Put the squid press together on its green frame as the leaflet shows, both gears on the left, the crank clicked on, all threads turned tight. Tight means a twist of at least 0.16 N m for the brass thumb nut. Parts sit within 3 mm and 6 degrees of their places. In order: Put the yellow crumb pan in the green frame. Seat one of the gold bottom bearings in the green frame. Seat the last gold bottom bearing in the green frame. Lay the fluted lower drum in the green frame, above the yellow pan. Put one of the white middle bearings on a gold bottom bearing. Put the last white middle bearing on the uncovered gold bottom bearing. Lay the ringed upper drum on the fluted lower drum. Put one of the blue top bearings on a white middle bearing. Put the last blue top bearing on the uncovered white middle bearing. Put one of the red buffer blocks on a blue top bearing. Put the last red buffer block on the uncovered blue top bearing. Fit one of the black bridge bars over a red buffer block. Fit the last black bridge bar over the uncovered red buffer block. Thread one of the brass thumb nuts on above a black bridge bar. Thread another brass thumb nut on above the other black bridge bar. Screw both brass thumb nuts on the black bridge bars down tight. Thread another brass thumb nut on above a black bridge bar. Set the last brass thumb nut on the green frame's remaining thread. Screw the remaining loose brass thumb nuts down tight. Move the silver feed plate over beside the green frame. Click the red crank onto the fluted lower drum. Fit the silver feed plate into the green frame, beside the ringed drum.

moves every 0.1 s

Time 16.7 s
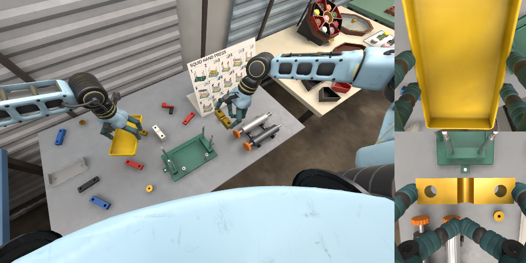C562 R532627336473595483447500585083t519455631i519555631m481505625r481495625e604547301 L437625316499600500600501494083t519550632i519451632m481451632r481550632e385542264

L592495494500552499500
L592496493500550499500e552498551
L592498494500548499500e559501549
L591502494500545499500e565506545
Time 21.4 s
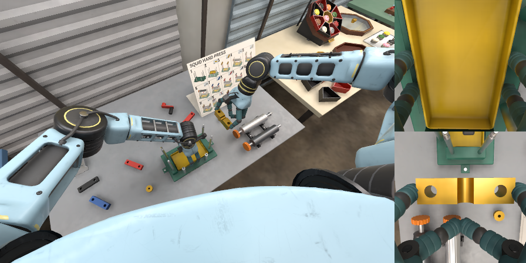C562 R532628336473595483447500585083t519455631i519555631m481505625r481495625e603547301 L490677314499600500553500415089t519553632i519448632m481448632r481553632e435575289

Lt500503500r500503500
hold
Lt500503500i500498500m500498500r500502500
L499500498i500497499m500497499r500502499
L499495498i500497499m500497499r500503499
L499486498t500501499i500497499m500497499
L497470500501498500500t500502500r500502500
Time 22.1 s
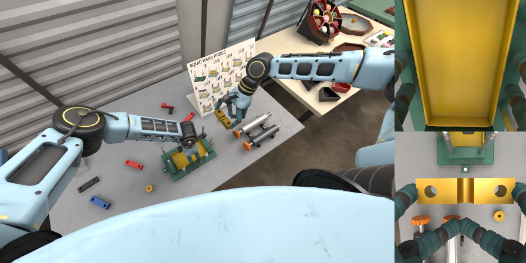C562 R532628336473595483448500585083t519455631i519555631m481505625r481495625e603547301 L490676313499600500553501415097t519557632i519444632m481444632r481557631e434574290

L494452502502495499500i500498500m500498500
R493499496 L484439506503491498500t500502500i500498500m500498500r500502500
R483502493 L470434513505488498500e457453501
R473506489 L455439521506485497500i500498500m500498500e451456494
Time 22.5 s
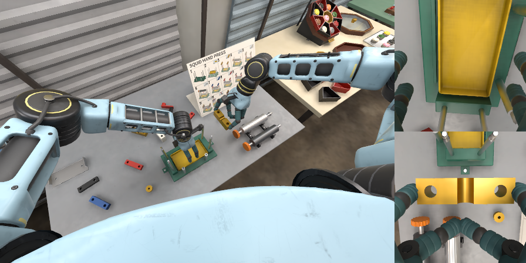C562 R530628335473595483448500585083t519455631i519555631m481505625r481495625e602547302 L486658316501600504560503420102t519559631i519441631m481441631r481559631e424562291

R468510488 L442450528507483496500i500499500m500499500r500501500
R471510489500500501500 L433466534507482495500t500501500i500499500m500499500r500502500
L427481538507481495500i500499500
L424496540507480495500t500502500m500499500
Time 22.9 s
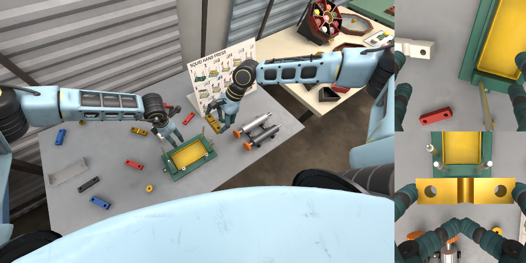C562 R522631332473595483447500585083t519455631i519555631m481505625r481495625e597548306 L470646325504599511572505431104t519560631i519440631m481440631r481560631e407553286

L424508540508480494500t500501500i500499500
L425519538508480494500t500501500i500499500m500499500r500501500
L426528535508481494500m500499500
L427536528507483494500t500501500i500499500m500499500r500501500
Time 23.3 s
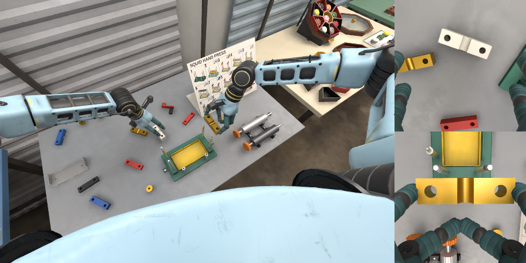C562 R521632332472595483448500585083t519455631i519555631m481505625r481495625e597548307 L443650340508597521587504452107t519562631i519438631m481439631r481562631e397556278

L429543519507484494500m500499500
L437543505506487495500
L451537490505489496500e489518483
L468526482504493497500
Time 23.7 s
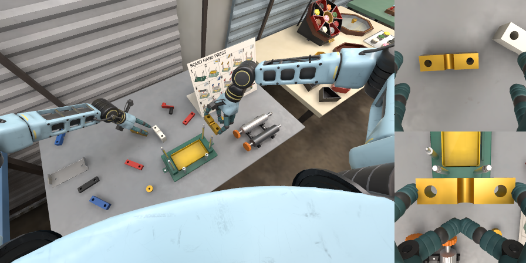C562 R521632332472595483448500585083t519455631i519555631m481505625r481495625e598548306 L423663344510595528594500466109t519562631i519438631m481438631r481562631e393564272

L483514485
L494506491
hold
hold
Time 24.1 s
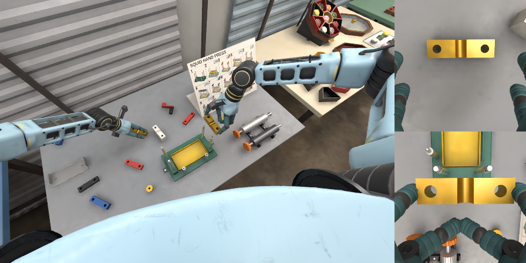C562 R521632332472595483448500585083t519455631i519555631m481505625r481495625e597548307 L418667341511595530595499469109t519562631i519438631m481437631r481562631e391565270

hold
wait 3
L501499498
hold
hold
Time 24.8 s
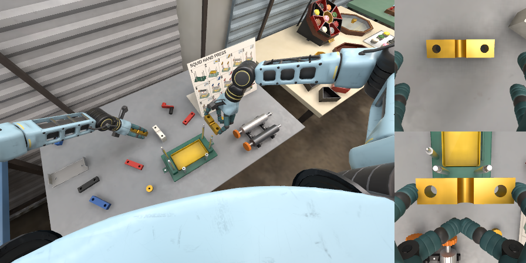C562 R521632332472595483448500585083t519455631i519555631m481505625r481495625e597548307 L419667341511595530595499469109t519562631i519438631m481437631r481562631e391565270

hold
R493500493500500502500 L501507500500499501500t500499500i500501500m500501500r500499500
R486502488499499503500 L502516502
R485507487 L502525503501499501500t500493502i500511503m500511503r500489503
R489511490 L502529504t500497500i500503500m500503500r500497500
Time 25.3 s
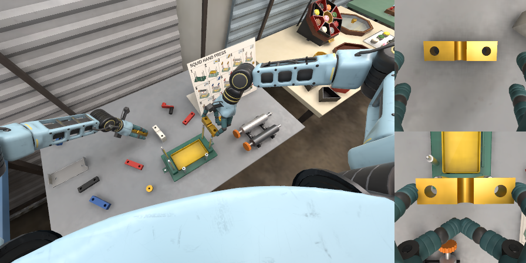C562 R518633330471594482447500585083t519455631i519555631m481505625r481495625e596549308 L419671342510595530595500470105t519561632i519440631m481440631r481560632e393568271

R494514494 L502527503501499500500t500491502i500514503m500514503r500487503
R498515497 L502522502t500499499i500500499m500500499r500500499
R500517498 L502514501t500491499i500508499m500508499r500492499
R500520498 Lt500492499i500505498m500506498
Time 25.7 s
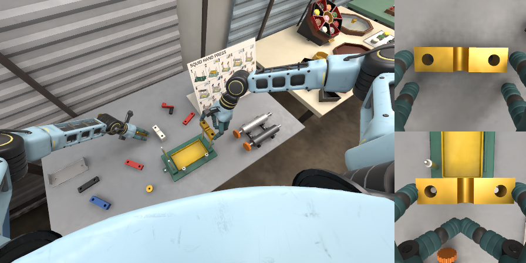C562 R516638328470594482447500585083t518455631i519555631m481505625r481495625e594552308 L419679343510595531596500471091t519554632i519447633m481447632r481553633e398574273

R500528498e490513505 Lt500491499i500508498m500508498r500492498
R500537499e487516506 Lt500503500i500496499m500509499r500491499
R500543499e485521506 Lm500511499r500490499
R501547499e484525505 Lm500512500r500488500
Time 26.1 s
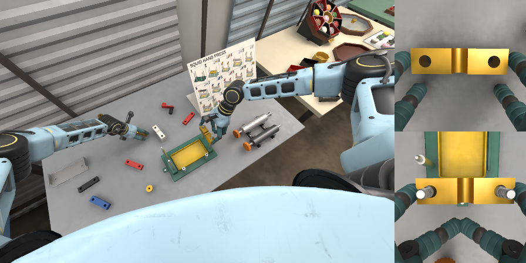C562 R516648329470594481447500585083t518455631i519554631m481505625r481495625e590557310 L420680343510595531596500471089t519552631i519447631m481456631r481544631e398574273

R501547499e484526504 Lm500512500r500488500
R501545498e483526503 Lt500488501i500520502m500513499r500486499
R501537498e485523502 Lt500496500i500506500m500504500r500496500
R500528498e489518500 Lt500493500i500512500m500501500r500498500
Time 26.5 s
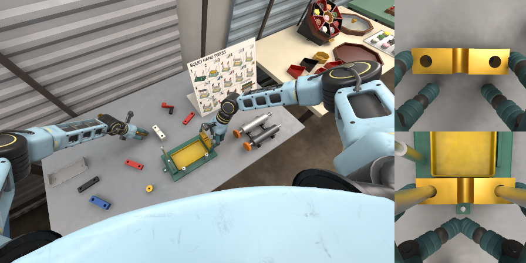C562 R517665329470594481447500585083t518455631i519554631m481505625r481495625e586564311 L419680343509595531596500471085t519551632i519449632m481471630r481530631e398574273

R500516499e493511500 Lt500491501i500514501m500512498r500487498
Re496506500 Lt500479500i500532499m500528491r500472491
Lt500470498i500546493m500538483r500462483
R500499498 Lm500529486r500471486
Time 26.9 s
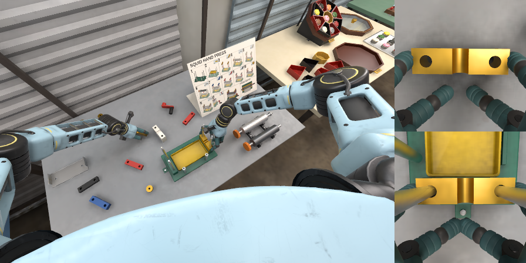C562 R517669329470594482447500585083t518455631i519554631m481505625r481495625e584567311 L420680343509595531596500471083t519550631i519450631m481492625r481508625e399574273

Lt500466495i500549489m500518490r500482490
Lm500515492r500485492
hold
Ri499449492r500517490
Ri499449492
Ri499449492
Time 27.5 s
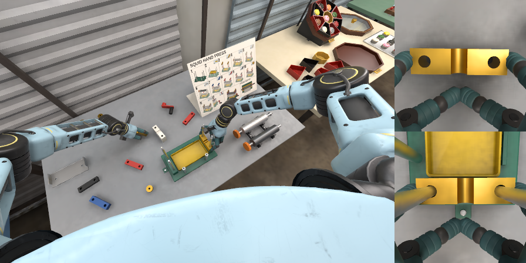C562 R516669329470594482447500585084t518455631i519555631m481506625r481495625e584567311 L419680343509595531596500471083t519548631i519449631m481495624r481505624e399574273

Ri499449492
Ri499449492
R500500499t500516499i499473500m500491495r500509495
Rt500499500i500499500m500499500r500499500
Rt500498500i500502500m500502500r500498500
Rt500496500i500504500m500504500r500496500
Rt500491500i500510500m500518503r500483503
Rt500481500i500510500m500543506r500457506
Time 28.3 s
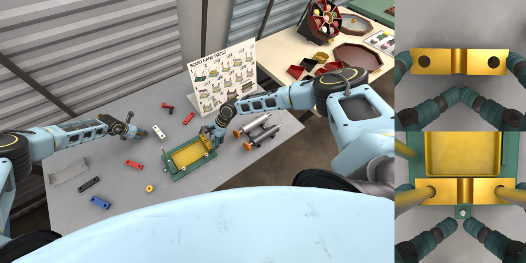C562 R516669329470594482447500585098t518448631i519562631m481515627r481485627e584567311 L420680343509595531596500471083t519548631i519449631m481495624r481505624e399574273

Rt500485500i500507500m500544506r500456506
Rt500495500i500502500m500535503r500465503
Rt500505500m500519499r500481499
Ri500498500m500509499r500491499
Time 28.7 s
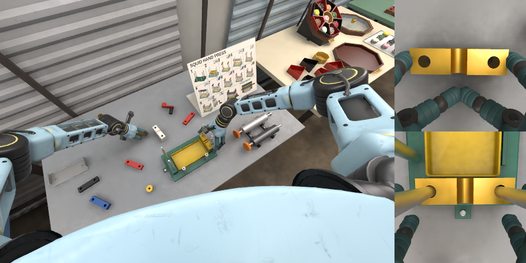C562 R516670329470594482447500585111t518439631i519566631m481553632r481447632e584567311 L420680343509595531596500471083t519548631i519449631m481495624r481505624e399574273

Ri500496500
Ri500493500
R502494499i500493500 L500495498
R505486501m500501500r500499500 L500488498
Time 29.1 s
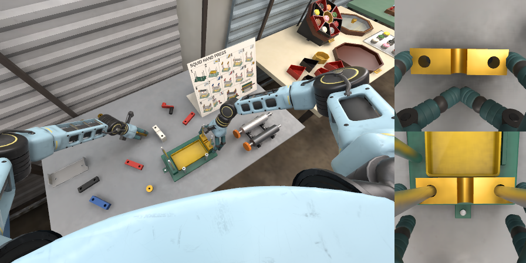C562 R517669329470594482447500585101t518442631i519559631m481557631r481443631e584567311 L419680343509595531596500471083t519548631i519449631m481495624r481505624e399574273

R509474504t500502500i500499500m500498500r500501500 L500485499
R514462507t500501500i500499500m500500499r500500499 L501487498
R522459510501500499500t500503501i500496501m500496501r500504501e522475494 L501491498
R532465514502500497500t500513502i500480502m500482502r500519502
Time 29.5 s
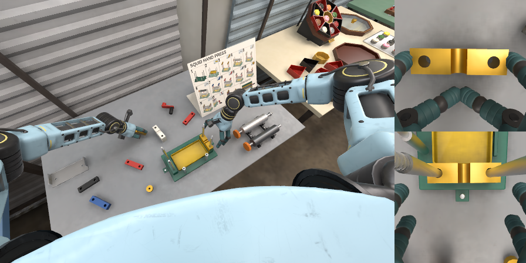C562 R522658332470594483447499585096t518444631i519556632m481555631r481445631e590561310 L419677343509595531596500471083t519548631i519449631m481495624r481505624e397572273

R540476517503500495500t500505500i500496500m500496500r500504500
R545486519503500493500i500498499r500501499
R548493520504500492500t500503500i500494500m500494500r500506500
R550498521504500492500t500501499i500500499m500500499r500500499
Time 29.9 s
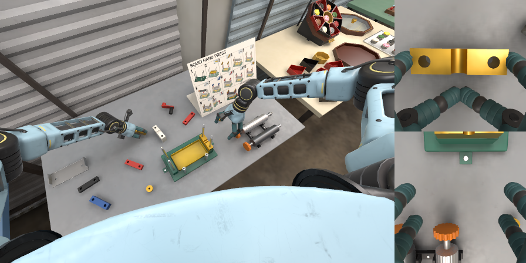C562 R534653337476596486447499585084t518450632i519550632m481549632r481451632e597556306 L419676343509595531596500471083t519548631i519449631m481495624r481505624e397572272

R550501521505500491500t500507500i500490500m500490500r500510500e510494493
R550503520505500491500t500501499i500500499m500501499r500499499e508495494
R550505520506500491500t500501500m500501500e506496496
R549507520506500491500t500509499i500489499m500488499r500511499e506500495
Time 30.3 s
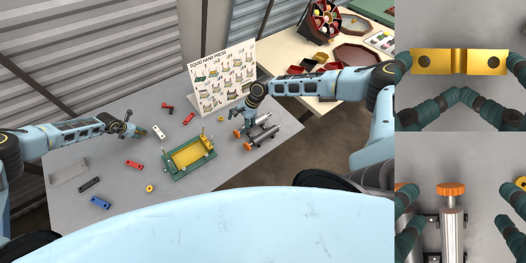C562 R550654345485598491447499585075t518454631i519545631m481545632r481455632e601555303 L419677343509595531596500471083t519548631i519449631m481495624r481505624e397572272

R549509520505500491500t500505500i500496500m500496500r500503500e505504495
R548510520505500491500t500509500i500486499m500487499r500514499
R545512518505500492500t500501500i500499500m500499500r500501500
R540513516504501493500i500501500m500501500
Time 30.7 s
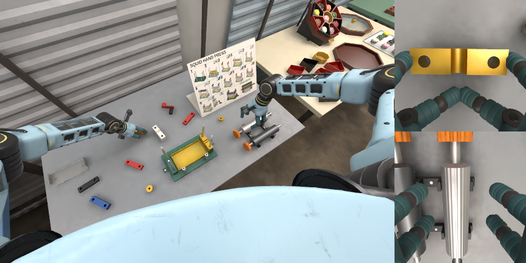C562 R568658352495600497447500585058t518462631i519536631m481536631r481464631e603556302 L419677343509595531596500471083t519548631i519449631m481495624r481505624e397572272

R533513513503501495500t500499500
R526512510503500496500
R518510507i500501500
Rr500499500
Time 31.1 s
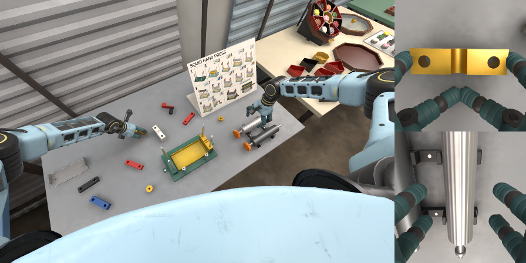C562 R576662356499600500447500585062t518461631i519539631m481539631r481462631e602559302 L419677343509595531596500471083t519548631i519449631m481495624r481505624e397572272

hold
hold
hold
R500509498500500499500t500501500i500499500m500499500r500501500
R500519499t500506499i500492499m500492499r500508499
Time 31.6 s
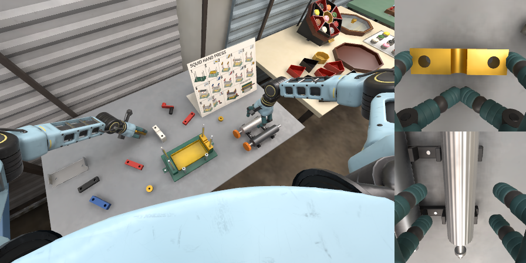C562 R577664356500600500447500585061t518461631i519539631m481539631r481462631e602559302 L419677343509595531596500471083t519548631i519449631m481495624r481505624e397572273

R500526499t500501500i500499500m500499500r500501500
R500527499t500509499i500486498m500486498r500514498
R500526498t500500501i500501500m500501500r500499500
R500523498501500499500r500498500e485514508
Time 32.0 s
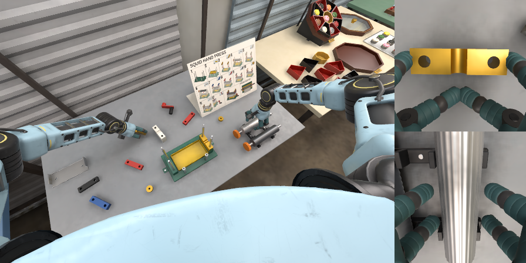C562 R577673356500600499447500585048t518467631i519531631m481531631r481469631e598565304 L419677343509595531596500471083t519548631i519449631m481495624r481505624e397572272

R500516498
Rt500498500
hold
Rt500506499i500494500m500494500r500506500
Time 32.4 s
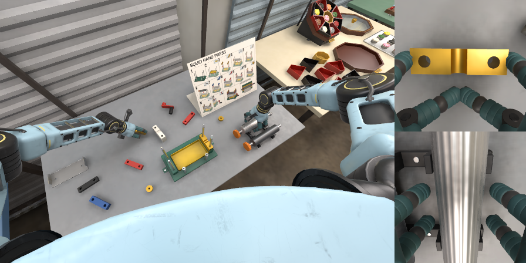C562 R577676356501600500447500585055t518464631i519536631m481536631r481465631e595566305 L419676343509595531596500471083t519548631i519449631m481495624r481505624e396571272

Rt500503500i500496500m500496500r500504500
Rt500511498i500483497m500483497r500517497
Rt500505500i500495500m500495500r500505500
Rt500505500i500496500m500495500r500504500
